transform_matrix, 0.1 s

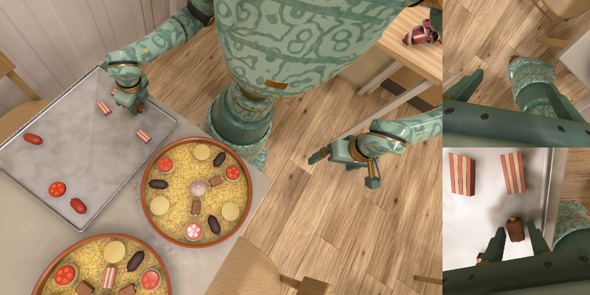R 164 -396 775, 0 0 -100, -96 28 0, 39. L 301 217 890, 0 -1 -100, 0 -100 1, 110. Base. Camera 554 -181 1518, -36 10 -93, -12 98 15
right matrix: -0.275 -0.961 0.000 0.164 -0.961 0.275 0.004 -0.396 -0.004 0.001 -1.000 0.775; gripper: 0.039
left matrix: 1.000 -0.001 -0.005 0.301 -0.001 -1.000 -0.006 0.217 -0.005 0.006 -1.000 0.890; gripper: 0.110
base: 0.000 0.000 0.000

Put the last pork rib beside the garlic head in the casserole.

right matrix: -0.275 -0.961 0.000 0.164 -0.961 0.275 0.004 -0.396 -0.004 0.001 -1.000 0.771
left matrix: 1.000 -0.001 -0.004 0.301 -0.001 -1.000 -0.006 0.217 -0.004 0.006 -1.000 0.890
